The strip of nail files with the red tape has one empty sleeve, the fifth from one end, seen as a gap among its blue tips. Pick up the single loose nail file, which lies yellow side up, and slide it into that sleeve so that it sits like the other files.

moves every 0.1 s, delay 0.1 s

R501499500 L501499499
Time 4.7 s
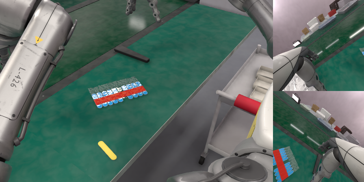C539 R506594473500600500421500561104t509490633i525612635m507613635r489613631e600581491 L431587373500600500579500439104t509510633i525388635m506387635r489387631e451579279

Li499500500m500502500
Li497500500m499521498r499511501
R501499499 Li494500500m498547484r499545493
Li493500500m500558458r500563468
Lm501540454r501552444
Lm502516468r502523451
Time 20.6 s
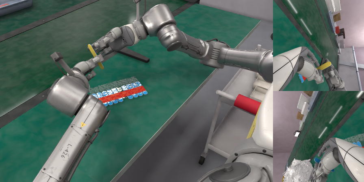C539 R466600428428503431447561559012t516531623i518571624m507547580r489544571e579637478 L470607423556493583561436454002t518462623i518434624m507452569r489454562e451619284

Ri500495500 Lt499495498
Rt501506500i500495500 Lt499495498
Rt501505500i501495500 Lt499495498
Rt500501500i500495500 Lt499495498
Rt500503499i500498499 Lt499495498
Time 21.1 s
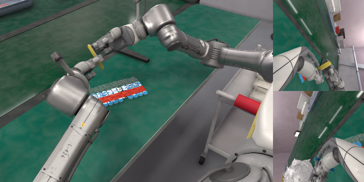C539 R466600428428503431447561559002t517538623i519565625m507547580r489544571e579637478 L470607423556493583561436454002t518461622i518434624m507452569r489454562e451619284

Rt501506497i501495497m500500497r500500498 Lt499495498
Rr500500497 Lt499495498
Rt501507498i501494497m500500496r500500497 Lt499495498
Rt501507498m500500497r500500497 Lt499495498i501505498
Rt501507498m500500497r500500497 Lt499495498
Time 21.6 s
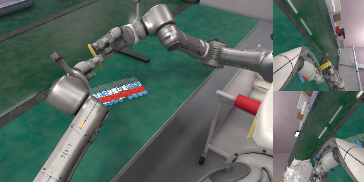C539 R466600428428503431447561559002t518538623i519565624m507547576r489544568e579637478 L470607423556493583561436454002t518461622i518434624m507452569r489454562e451619284

Rm500500497r500500497 Lt499495498
Lt499498499i500503499
Rm500500497r500501497 Lt500501500i499500500
Li500499500
Rm500501497r500501498 Lt500501500
Lt500502500i500498500m500500501
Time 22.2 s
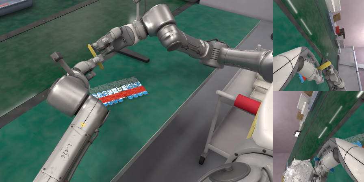C539 R466600428428503431447561559002t518538623i518565624m507547571r489545563e579637478 L470607423556493583561436454003t518462622i518433624m507452569r489454562e451619285

Lt499506500i499495500m500501505r500502504
Lt499510500i499492500m500501507r500502507
Lt498511500i499490500m500500507r500502507
Lt498512500i499489500m500500505r500501505
Lt498511502i499489503m500500503
Lt498511505i499489506m500500502
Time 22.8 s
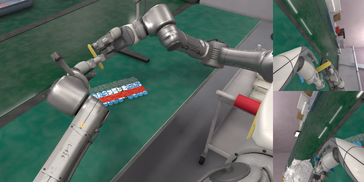C539 R466600428428503431447561559002t518538623i518565624m507548570r489545563e579637478 L470607423556493583561436454021t516475622i517422624m507453578r489457570e451619284

Lt497513508i500493508r500500501
Lt497511509i500493508m500500501
Lt498508506i500494505
Lt499503503
Li500499501
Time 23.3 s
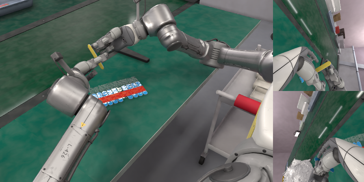C539 R466600428428503431447561559002t518538623i518565624m507548570r489545563e579637478 L470607423556493583561436454045t512492632i516407634m507453580r489457571e451619284

Lt500499500
hold
hold
Lt500501500
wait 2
R504500502 L498500495
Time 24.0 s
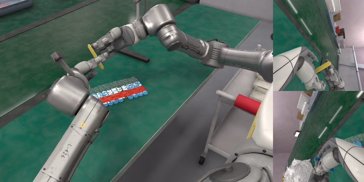C539 R466600428428503431447561559002t518538623i518565624m507548570r489545563e579637478 L470607423556493583561436454047t512493634i516405636m507453580r489457571e451619284

R509500508 L491501486
R512501512501499500500 L487502483501503502500
R514503513503497501500 L489503486502508506500
R514505511505495501500 L491505492504511509500
R514506510507493502500 L492506496505513511500
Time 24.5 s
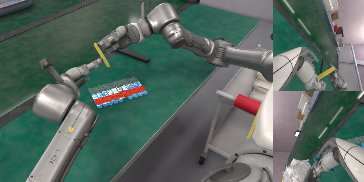C539 R471602432430505429445559559002t518538623i518565624m507548570r489545563e585637480 L465609417562494578561440448047t511493634i516405636m507453580r489457571e451613277

R513506508509491502500 L492507498506513512500
R512507507509490503500 L493506500506513513500
R512508505509490503500 L497506502506514512500
R511509503509490502500e518488509 L500506503506515512500
R510509502510490502500 L500507503506515512500
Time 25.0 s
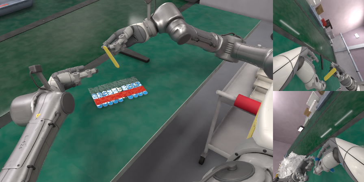C539 R478606435442514420433547557002t518538623i518565624m507548570r489545563e596634484 L462613416579500561556459428047t511493634i516405636m507453580r489457571e450605278

R509508501510490503500 L500507504506514512500
R509509501509490502500 L501507505506514512500
R509509500509490502500 L501507507506514512500
R509509499509490502500 L501507507506514512500
R508509499510490503500 L502508507506514512500
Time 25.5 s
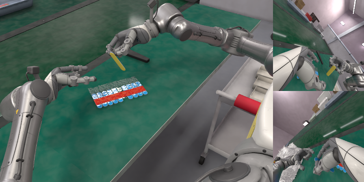C539 R482612435456526414421535551002t518538623i518565624m507548570r489545563e603628487 L462618418591513540542479412047t511493634i516405636m507453580r489457571e450621290

R508509498510490503500 L503507507506514512500
R508509497509490502500 L503507508506514512500
R507509497509490502500 L503507509506514512500
R507509497510490502500 L503507509506514512500
R507509496510490503500 L504508509506514512500
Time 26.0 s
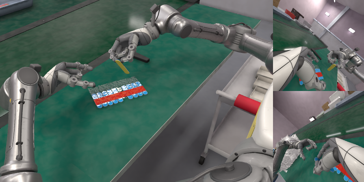C539 R486617435469538413413525542002t518538623i518565624m507548570r489545563e606625489 L463622421594527521523495403048t511493634i516405636m507453580r489457571e451627305

R506509495509490503500 L504507509506514512500
R506510495509490502500 L505507510506514512500
R506510496510490502500 L505507510506514512500
R506510496510490502500 L505508510506514512500
R506510495509490503500 L505508510506514512500
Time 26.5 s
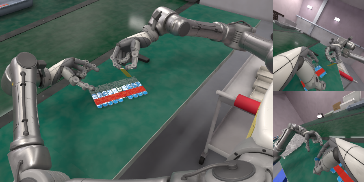C539 R490624433484554417405513527002t518538623i518565624m507548570r489545563e605623489 L465628426588547499494509401048t511493634i516405636m507453580r489457571e452626322

R506510494509490503500 L506507510506514512500
R506510494510490502500 L506507510506514512500
R505510493510490502500 L507508510506514512500
R505510493509490502500 L507509510506514512500
R505511493509490503500 L507509510506514512500
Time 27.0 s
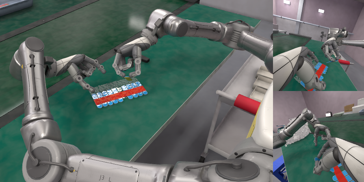C539 R493630430496567425401506511002t518538623i518565624m507548570r489545563e603622489 L467633431574565485466516407048t511493634i516405636m507453580r489457571e456621337

R505511493510490503500 L507508510506514512500
R505511492510490503500 L508509510506514512500e510486527
R505511492509491502500 L508509510506514512500e511486526
R505512492509491502500 L508509511507514512500e512488526
R504512493510490503500 L508510511507514512500
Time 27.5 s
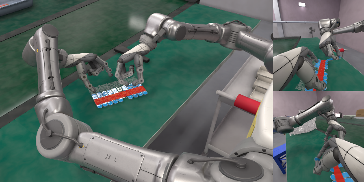C539 R496637427504578438400501494002t518538623i518565624m507548570r489545563e600622489 L470639437554581477441517421048t511493634i516405636m507453580r489457571e460615351

R504512492510490503500 L509510510506514512500
R504513491509490502500 L510511510506513512500
R504513491509490502500 L510511511506514512500
R503514491510490502500 L509512511506514512500
R503514491510491503500 L510512511507514512500
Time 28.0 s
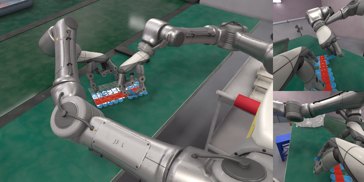C539 R498645424511588453403499476002t518538623i518565624m507548570r489545563e597622488 L474646443529593476420510441048t511493634i516405636m507453580r489457571e467612361

R502513491508491502500 L511513510507513512500
R501512492507492502500 L510512510506512511500
R500510494506494501500 L509511509505510509500
R500509495504497501500 L508511507503507506500
R500509495 L507510507502504503500
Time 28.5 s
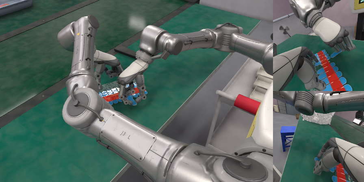C539 R499652422514593467407500463002t518538623i518565624m507548570r489545563e592623487 L477653449507598482409500460048t511493634i516405636m507453580r489457571e472612368

R500508496 L505508505
hold
L501501499
L501499498
hold
hold
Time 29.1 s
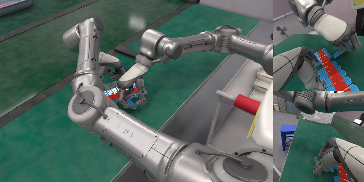C539 R499655421513594468407500463002t518538623i518565624m507548570r489545563e592625486 L479657452506598483408499462048t511493634i516405636m507453580r489457571e475613370

hold
hold
L500498498
R499499498 L500498497
hold
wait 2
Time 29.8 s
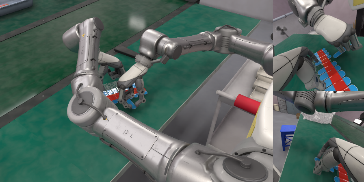C539 R498655420513594468407500463002t518538623i518565624m507548570r489545563e592625486 L479656451506598483408499462048t511493634i516405636m507453580r489457571e474613370

R501500502497500503500 L500502499
R501500505493500505500 L500504499
R500499507492501503500 L501506499
R498499506492500499500 L501506498500500501500
R497499505493500498500 L500505498
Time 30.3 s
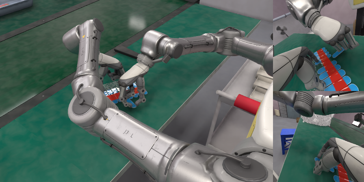C539 R498655422509591461407493464002t518538623i518565624m507548570r489545563e596628486 L479658452506598483408499462048t511493634i516405636m507453580r489457571e475613370

R497500504495500498500 L500505498
R498500503497500499500
R499500502499500499500 L501505498i500501500
hold
hold
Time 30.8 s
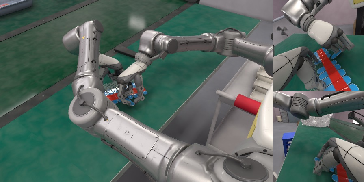C539 R497655424511588453407493464002t518538623i518565624m507548570r489545563e596629486 L479658452506599484408499462048t511493634i516405635m507453580r489457571e475614370

L500505498
hold
Lt500499500
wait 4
R499500499500501501500 Li500501501
R498500500
R499500500500501501500 Lt500499501
Li499501500
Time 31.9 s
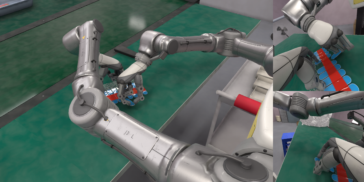C539 R497655425511588453407492465002t518538623i518565624m507548570r489545563e596629486 L479658452506599484408499462048t512493634i516405636m507453580r489457571e475614370

Lt500500501
R499499500 Lt500497500i500501500
Lt500493499i500505500m500500497r500500497
Lt500493499
Lt500494499i500506500m500500496r500500497
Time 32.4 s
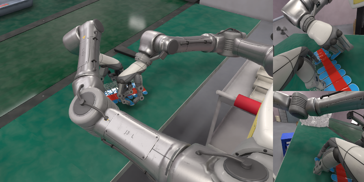C539 R497655425510588453407492465002t518538623i518565624m507548570r489545563e597629486 L479658452506599484408499462046t512491634i516405636m507453579r489457571e475614370

R500499500 Lt499498500i500505500m500500497r500500497
R500498500 Lt499501500i500503500m500500497r500500497
Lt499502500i500502500m500500497r500499498
R500500499501500500500 Lt499503500m500500499
R500501499503500501500 Li500501500m500500501r500499501
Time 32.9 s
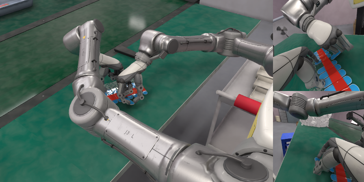C539 R497654425510588453407492465002t518538623i518565624m507548570r489545563e597629486 L479658452506599484408499462041t512487634i517406635m507453574r489456566e475614370

R500503498505500502500 Lt499504500m500500503r500500502
R500503497506500503500 Lr500500502
R500502497505500502500 Lm500500502r500501502
R500501499 Lm500500502
Li500501501r500500502
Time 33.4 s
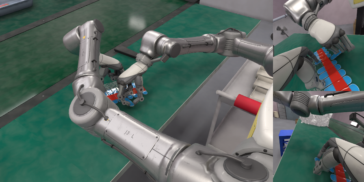C539 R496656425507591460407492465002t518538623i518565624m507548570r489545563e597629486 L479658452505599484408499462044t512489634i516405635m507453576r489456568e475614370

hold
Lm500500501
Lt500502500
Li500501500
hold
R500500499
R501501499503499501500
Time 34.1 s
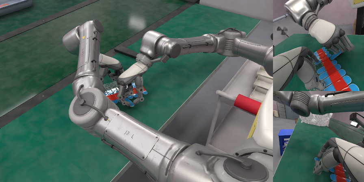C539 R497656425507592460407492465002t518538623i518565624m507548570r489545563e597629486 L479658452506599484408499462046t512491634i516405635m507453579r489456570e475614370

R502503498507498503500
R502504498509498504500
R502506498510498504500
R502507498511497505500
R501506499510497505500
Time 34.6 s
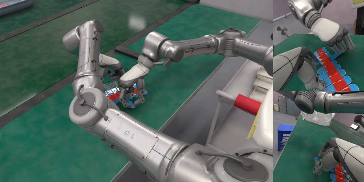C539 R497658425504596471408492461002t518538623i518565624m507548570r489545563e597628486 L479658452506599484408499462046t512491634i516405635m507453579r489456570e475614370

R501506500509498504500
R500505500508500503500
R499504500507500503500
R499503501505500503500
R498502503503500502500
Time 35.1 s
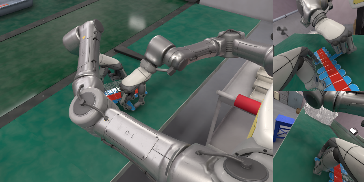C539 R497661426497599487410492458002t518538623i518565624m507548570r489545563e596630486 L479658452506599484408499462046t512491634i516405635m507453579r489456570e475614370

R497501505502500501500
R496500507
R496500508501500500500
R495499508
R495499508
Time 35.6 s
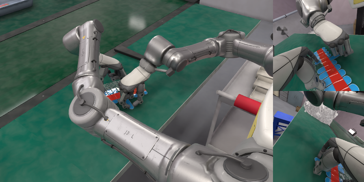C539 R496662429495599491410492457002t518538623i518565624m507548570r489545563e597629486 L479658452506599484408499462046t512491634i516405635m507453579r489456570e475614370

R496500508
R496500507
hold
R499499501
hold
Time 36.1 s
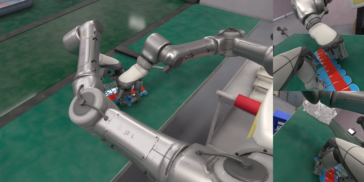C539 R494662433495599491410492457002t518538623i518565624m507548570r489545563e596628486 L479658452506599484408499462046t512491634i516405635m507453579r489456570e475614370

hold
hold
Rt500503499i500497499
Rt500501500i500499500
Rt500499500i500501500
hold
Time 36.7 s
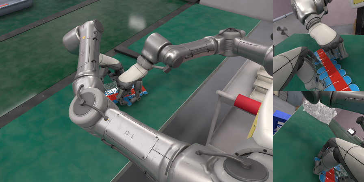C539 R494662433495599491410492457003t517538623i518565625m507548570r489545563e597628486 L479658452506599484408499462046t512491634i516405635m507453579r489456570e475614370

Rt500498500i500502500
Rt499496500i499503500m500499503r500499503
Rt499493499i499506499m500499506r500499506
Rm500499508r500499506
Ri500502500m500500506r500500505
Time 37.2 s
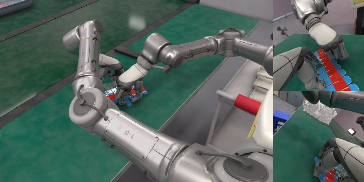C539 R494662433495599491410492457010t517532622i518570624m507547574r489544567e597628486 L479658452506599484408499462046t512491634i516405635m507453579r489456570e475614370

Rt500499500m500500504r500500503
hold
hold
R501500496502500499500m500500501
R503500490504500498500
R504500487506501497500
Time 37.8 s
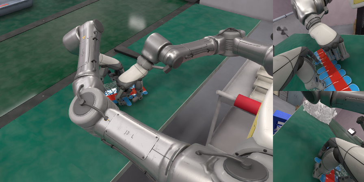C539 R494662433496600492410493457013t516530622i518571624m507547580r489544571e596628486 L479658452506599484408499462046t512491634i517405635m507453579r489456570e475614370

R504500486507501497500
R503500490505500498500
R501499495502500499500
hold
R500500499
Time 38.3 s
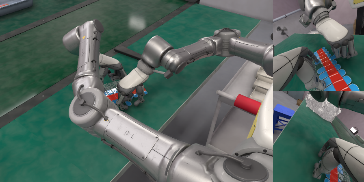C539 R496662428500600500409500458013t516530622i518571624m507547580r489544571e591628485 L479658452506599484408499462046t512491634i516405635m507453579r489456570e475614370

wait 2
Rt500502500i500498500 L500506498
Rt501505500i501494500
L500507498
Rt501505500i501494500
Rt501505500i500494500 L500508498
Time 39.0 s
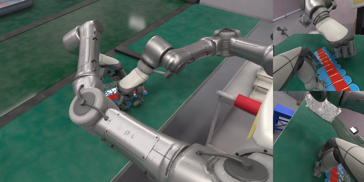C539 R496662428500600500409500458006t517534622i519566624m507547580r489544571e591628485 L479658452506599484408499462046t512491634i517405635m507453579r489456570e475614370

Rt501505500i500494500 L500509498
R499500501t501505500i501494500
R498501502t501505500i501494499 L500510498
R497500504t501505500
R497500505t501505500
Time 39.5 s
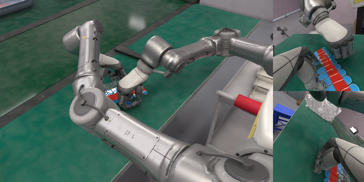C539 R495662429500600500409500458000t518542622i520557624m507547580r489544571e591628485 L479659452506599484408499462046t512492634i517406635m507453579r489456570e475614371

R498500505t500502499i500498499
R498500504t500503499i500496499m500500498r500500498
Rm500500497r500500497
R499500502m500500496r500500497
R499500502m500500497r500500497
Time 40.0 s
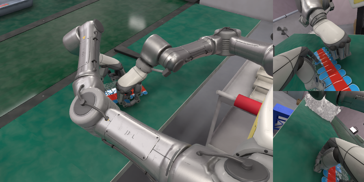C539 R494662431500600500409500458000t518543623i520556624m507547578r489544568e592627486 L479659452506599484408499461046t512492633i517406635m507453579r489456570e475614371

Ri501496498m500500497r500501498
R499500501m500501498
R499500501i501497498
R499500501r500500499
R499500501
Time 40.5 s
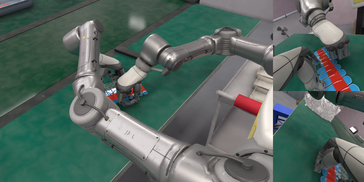C539 R494662431500600500409500458000t518543623i520555624m507548574r489545566e592627486 L479659452506599484408499461046t512492633i517406635m507453579r489456570e475614371

R499500501
R499500501t500502499i500498499
R499500502
hold
R499500501
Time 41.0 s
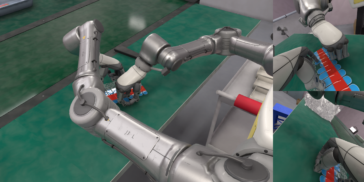C539 R494662432500600500409500458000t518543622i520556624m507548574r489545565e592627486 L479659452506599484408499461046t512492633i517406635m507453579r489456570e475614371

R498500501
hold
hold
R500500500
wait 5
R500501501
Ri501498499
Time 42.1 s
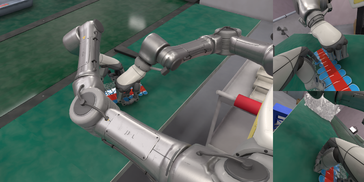C539 R493662433500600500409500458000t518543622i520556624m507548574r489545565e592626486 L479659452506599484408499462046t512492633i517406635m507453579r489456570e475614371

hold
Rt500502499
hold
R498500501i500499499
R497500503
R497500505
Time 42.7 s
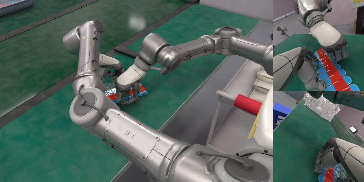C539 R493662433500600500409500458000t518543622i521556623m507548574r489545565e592626486 L479659452506599484408499462046t512492633i517406635m507453579r489456570e475614371

R497500506
R497500506i500498499
R497500505
R498500504
R498500502
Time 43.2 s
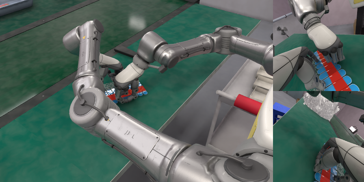C539 R492663436500600500409500458000t518543622i520556623m507548574r489545565e592626486 L479659452506599484408499462046t512492633i517406635m507453579r489456570e475614371

R499500501
hold
hold
R504495494t500499500i500501500r500500501 L500505497
R508489489t498490501i498510501m500500502r500499503 L500501497
R512477490t497481500i497520500r500499505 L500495497
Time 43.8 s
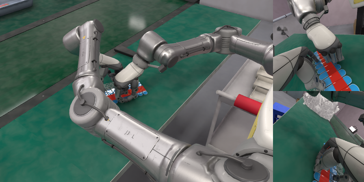C539 R492662436500600500409500458000t518543622i520556623m507548574r489545565e592625486 L479658452506599484408499462046t512492634i517405635m507453579r489456570e475614370

R514467494t497480500i497522500m500500502r500499505 L501488498
R515460500t498487500i498514500m499500502e507471509 L501480497t500501500m500500502r500501502e499487501
R515458504t499495500m499499504 L499476495i500499500e495480498
R513463505i500501500 L494473489e490479494
R510471503 L490469484e487480489
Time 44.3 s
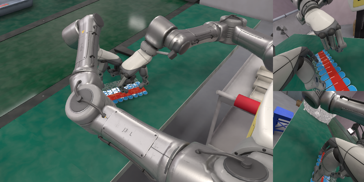C539 R499646435499600500409500458026t515522622i517580624m506547578r489543571e596614490 L478652451505598483408498462047t512492634i516406635m507453580r489457571e473609369

R506483501i500499500 L486469479
Rt500501500 L484470476
L485473478
L489478483
L495487491
